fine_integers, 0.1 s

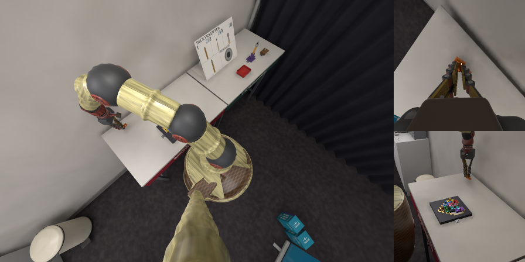R 641 289 59, 0 0 -100, 75 -66 0, 9. Camera 20 157 892, 26 -26 -93, -69 -73 1
64105,28863,5893,28624,12878,-46,903

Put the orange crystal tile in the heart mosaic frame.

64208,28891,5825,28624,12879,-105,0
